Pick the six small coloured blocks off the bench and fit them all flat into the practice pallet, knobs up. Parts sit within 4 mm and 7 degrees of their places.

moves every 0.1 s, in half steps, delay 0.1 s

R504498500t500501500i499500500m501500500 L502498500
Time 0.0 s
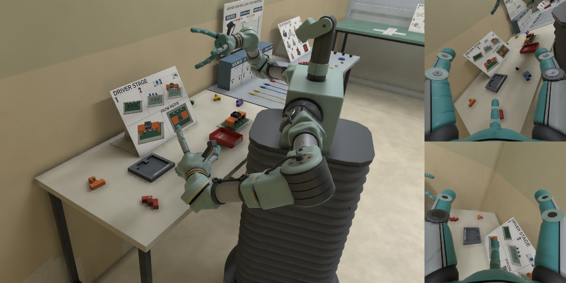C530 R494599591419507442444514581142t500418647i571541647m429541647e569641670 L489645481488507599599501512142t500582647i571459647m429459647e552606396

R511504509504502496500t500509500i492496500m508496500
R522514524511506493500t500512500i490494500m510494500
R529528540517510485500t500511500i491494500m509494500 L504496502
R530538554522514480500t500508499i491495499m509495499
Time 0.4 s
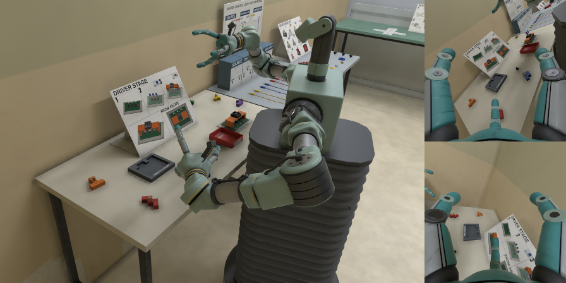C530 R497602594417514446447512584125t500430647i561535647m439535647e574638672 L489645481488507599599501512142t500582647i571459647m429459647e552606396

R525550570524516474500t500506500i491495500m509495500
R520558586524520470500t500505500i491495500m509495500
R521564598523522466500t500506500i490494500m510494500 L502498500
R524566602521522463500t500507500i490494500m510494500
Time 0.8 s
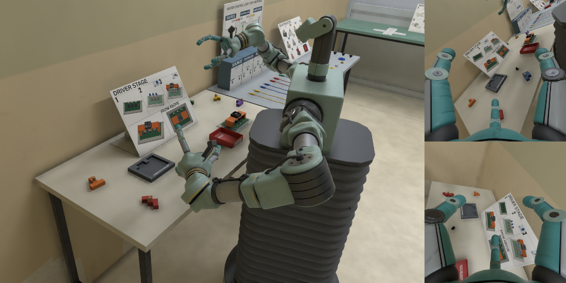C530 R500612607416534457457507590107t500436647i552530647m448530647e584633676 L489644482488507599599501512142t500582647i571459647m429459647e552606396

R530568605519522461500t500508500i490494500m510494500
R534566605515522461500t500508500i490494500m510494500
R540564605511520463500t500508500i490494500m510494500
R544562604509520463500t500508500i490494500m510494500
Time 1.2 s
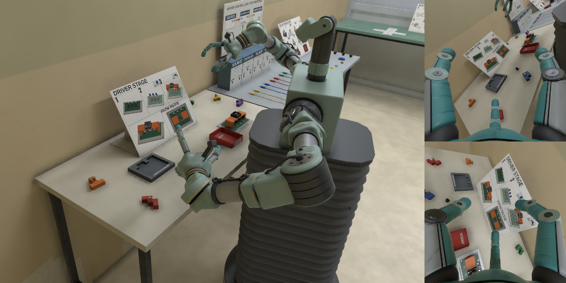C530 R506627629424560475473506596079t500447647i539522647m461522647e601627679 L489644482488507599599501512142t500582647i571459647m429459647e552606396

R546562602507520462500t500508500i489494500m511494500
R547562600505520464500t500511500i489494500m511494500
R549560600501520466500t500512500i489494500m511494500
R551560600499518466500t500512500i491494500m509494500
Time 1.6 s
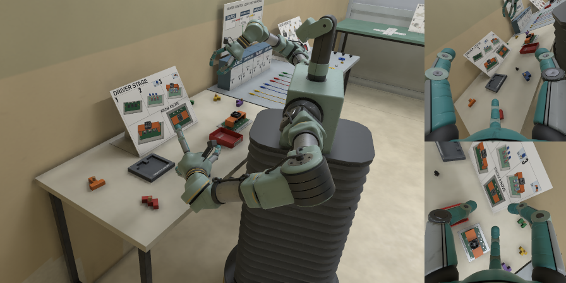C530 R514638646435575485485507599055t500457647i528516647m472516647e609625679 L489644482488507599599501512142t500582647i571459647m429459647e552606396

R551560600496518468500t500512500i495497500m505497500
R551560600496518470500t500512500i496498500m504498500
R551560600496518472500t500501500i497498499m503498499
R551560600498518474500t500508497i487493495m513493495
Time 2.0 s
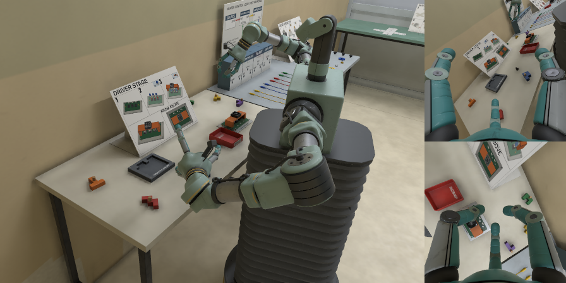C530 R523650665450586490498511599035t500472647i521512647m479512647e618623678 L489644482488507599599501512142t500582647i571459647m429459647e552606396

R551564600498518474500t500505500i499500500m501500500
R553566598498518476500t500507498i494497497m506497497
R557568599498518476500t500512496i489494494m511494494
R561570597500516476500t500500501i505502502m495502502
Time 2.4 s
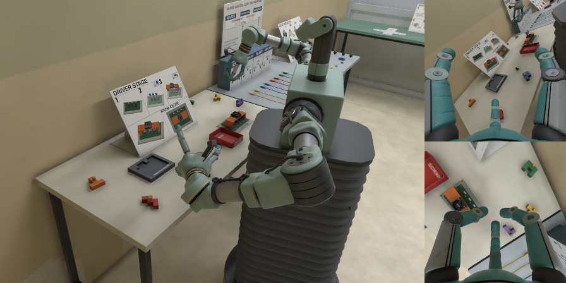C530 R533662684464593492512513599021t500477645i514509645m486509645e621623677 L489644482488507599599501512142t500582647i571459647m429459647e552606396

R563572593500514476500i508504503m492504503
R564572587502514474500
R560572579502512474500t500498501
R553570568504508476500
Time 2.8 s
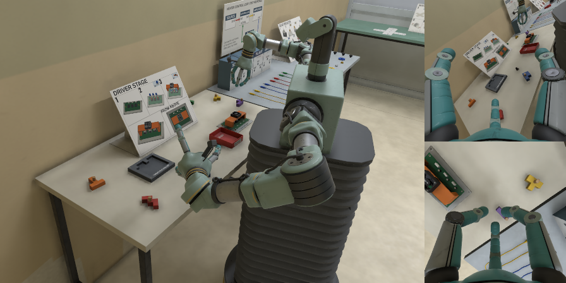C530 R544676702478597495523510597028t500477647i519511646m481511646e622624677 L490644482488507599599501512142t500582647i571459647m429459647e552606396

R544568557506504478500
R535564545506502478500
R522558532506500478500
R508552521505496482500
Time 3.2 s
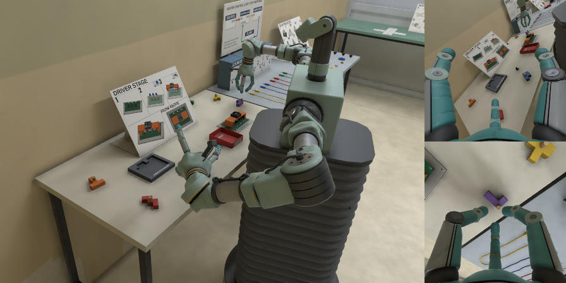C530 R552689712493600497526505596030t500477647i520511646m480511646e618628678 L489644482488507599599501512142t500582647i571459647m429459647e552606396

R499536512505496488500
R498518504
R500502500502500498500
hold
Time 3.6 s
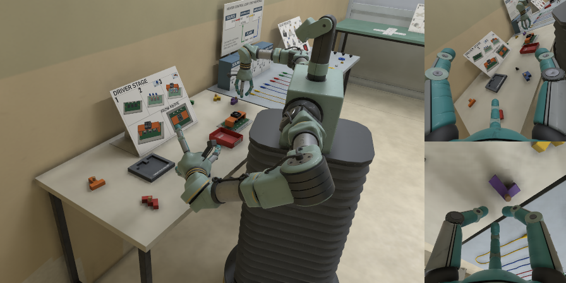C530 R553696715500600499525501597030t500477647i520511646m480511646e613632678 L489644482488507599599501512142t500582647i571459647m429459647e552606396

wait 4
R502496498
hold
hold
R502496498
